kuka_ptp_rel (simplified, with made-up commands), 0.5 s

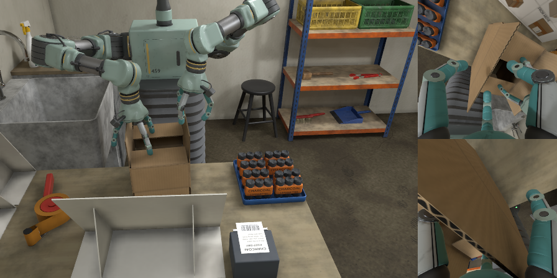R joints 107 27 -105 102 -103 92 14, 486 -94 1050, 0 7 -100, -87 -49 -3, 142, tips 0 -83 146, 71 41 147, -67 37 148. L joints 129 22 -122 93 -73 79 2, 506 76 1152, 3 -15 -99, 86 -50 10, 79, tips 0 47 147, 41 -24 147, -41 -24 147. Torso joints 409. Base. Camera 1528 53 1695, -85 7 -53, 8 100 0

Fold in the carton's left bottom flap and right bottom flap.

R: PTP_REL {A1 0.06, A2 0.22, A3 0.02, A4 0.12, A5 0.04, A6 0.00, A7 -0.09}
R: GRIP(142.0)
R: SET_thumb({thumb_x 0.0, thumb_y 1.6, thumb_z 0.5})
R: SET_middle({middle_x -3.6, middle_y 3.7, middle_z -1.3})
L: PTP_REL {A1 -0.32, A2 7.90, A3 -0.02, A4 3.67, A5 2.89, A6 -2.73, A7 -3.08}
L: GRIP(79.6)
